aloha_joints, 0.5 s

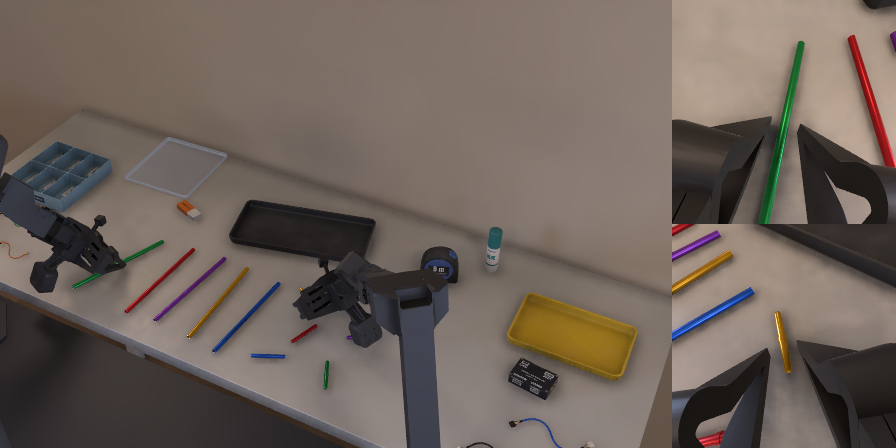R joints 40 23 107 48 21 111, 420 -96 13, 26 57 -78, 92 -39 3, 27. L joints 38 -7 149 113 -11 80, 333 298 13, 54 -21 -82, -37 -93 -1, 26. Camera -547 -661 1144, 67 36 -65, 47 -88 -1
[0.671, -0.121, 2.595, 1.978, -0.189, 1.397, 0.39, 0.701, 0.397, 1.868, 0.835, 0.362, 1.945, 0.41]

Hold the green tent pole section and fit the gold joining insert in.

[0.671, -0.119, 2.595, 1.971, -0.189, 1.403, 0.04, 0.701, 0.398, 1.868, 0.837, 0.362, 1.945, 0.02]
